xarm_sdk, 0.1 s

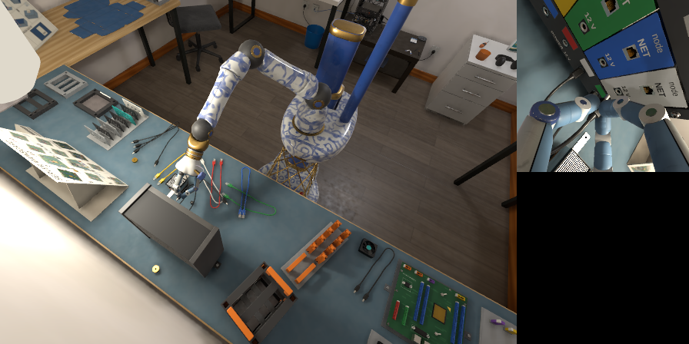R 676 -293 146, 75 0 -66, 32 -88 36, 4, tips 0 -12 146, 3 2 141, -12 7 146. Base. Camera 919 91 953, -49 -18 -85, -45 89 7
arm.set_servo_cartesian([676.5, -293.2, 145.9, 151.5, -41.3, 39.6])
arm.set_gripper_position(23)
arm.move_thumb(0.0, -12.5, 145.6)
arm.move_index(3.0, 2.2, 141.0)
arm.move_middle(-11.7, 6.8, 145.9)
base.move(0.0, 0.0, 0.0)

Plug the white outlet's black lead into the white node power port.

arm.set_servo_cartesian([687.1, -305.3, 134.5, 150.6, -41.6, 34.6])
arm.set_gripper_position(0)
arm.move_thumb(0.0, -1.1, 139.7)
arm.move_index(-0.6, -0.1, 138.7)
arm.move_middle(0.4, -7.7, 136.4)
